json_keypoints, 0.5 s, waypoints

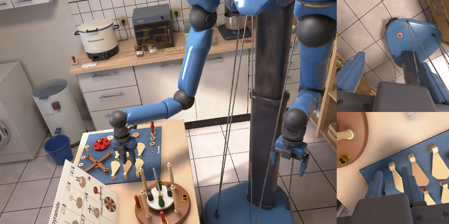R 525 -344 139, 6 4 -100, 45 -89 -1, 32. L 220 235 175, 0 0 -100, 0 -100 0, 94. Base. Camera 1005 470 1008, -56 -60 -57, -65 75 -14
{"right": {"points": [518.0, -348.9, 258.9, 513.1, -321.0, 139.4, 536.8, -367.8, 139.0]}, "left": {"points": [219.3, 235.6, 295.1, 220.0, 178.4, 175.2, 219.5, 292.4, 175.0]}, "base": [0.0, 0.0, 0.000]}

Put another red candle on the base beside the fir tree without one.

{"right": {"points": [348.1, -439.2, 239.0, 347.4, -411.6, 119.3, 355.3, -463.5, 118.8]}, "left": {"points": [219.7, 235.4, 295.0, 220.3, 178.2, 175.1, 219.9, 292.2, 174.9]}, "base": [0.2, 0.0, 0.000]}
